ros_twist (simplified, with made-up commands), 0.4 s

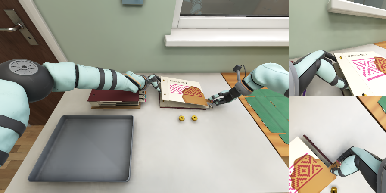R 571 -337 35, 6 89 -45, -3 -45 -89, 4, tips 12 27 105, 13 51 105, 5 37 60. L 665 -106 42, -5 -72 -69, -100 7 0, 48, tips 12 2 104, 13 -81 105, 5 -37 62. Base. Head -2 31. Camera 247 -4 456, 64 -2 -76, -3 -100 1

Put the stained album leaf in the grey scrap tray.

right_twist: {linear: {x: 0.000, y: 0.000, z: 0.000}, angular: {x: 0.00, y: 0.00, z: 0.00}}
right_gripper: {position: 0.000}
right_thumb: {thumb_x: 0.003, thumb_y: 0.019, thumb_z: -0.002}
right_index: {index_x: 0.000, index_y: -0.004, index_z: 0.001}
right_middle: {middle_x: 0.000, middle_y: 0.000, middle_z: 0.005}
left_twist: {linear: {x: 0.000, y: 0.000, z: 0.000}, angular: {x: 0.00, y: 0.00, z: 0.00}}
left_gripper: {position: 0.048}
left_thumb: {thumb_x: 0.000, thumb_y: 0.000, thumb_z: 0.000}
left_index: {index_x: -0.001, index_y: 0.001, index_z: 0.003}
left_middle: {middle_x: 0.000, middle_y: 0.000, middle_z: 0.000}
cmd_vel: {linear: {x: 0.000, y: 0.000}, angular: {z: 0.000}}
head: {pan: 0.00, tilt: 0.00}
